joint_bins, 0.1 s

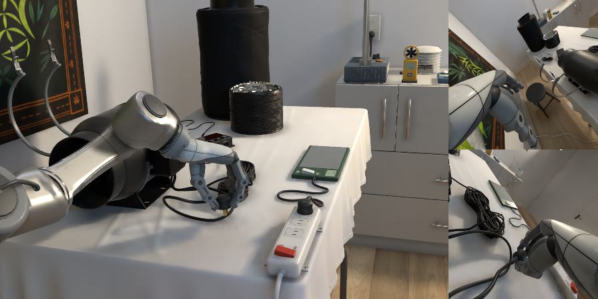R joints 28 37 -9 68 -2 -68 59, 706 -617 785, 7 -17 -98, 62 -76 18, 19, tips 15 30 134, 25 68 136, 6 64 135, -11 61 131. L joints 104 39 -78 110 70 -86 95, 634 -42 1140, 0 0 -100, -100 0 0, 104, tips 9 10 133, 25 -112 135, 6 -113 135, -11 -113 131. Torso joints 697. Camera -156 -943 1184, 89 33 -31, 33 -94 -5

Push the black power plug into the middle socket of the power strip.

128 127 127 126 119 127 135 10 128 128 128 128 128 128 128 128 128 128 128 128 128 128 128 128 128 128 128 255 128 128 128 128 128 128 128 128 128 128 128 128 128
